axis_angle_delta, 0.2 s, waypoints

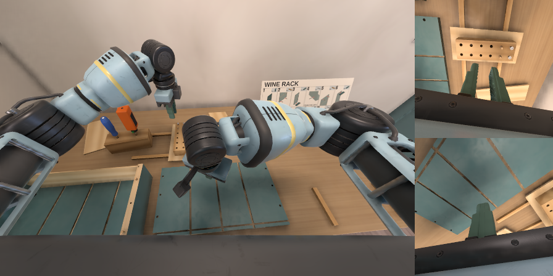R 370 -7 166, 15 -7 -99, 42 91 0, 0. L 612 138 208, 3 0 -100, 100 -8 3, 20. Base. Head 0 50. Camera 183 0 565, 64 0 -77, 0 -100 0

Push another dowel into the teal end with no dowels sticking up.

right position: 0.0 0.0 0.0; rotation: -0.64 -0.04 0.76 0.5
left position: 2.4 -0.7 -3.0; rotation: -0.05 -0.09 0.99 37.8
base: 0.0 0.0 0.0
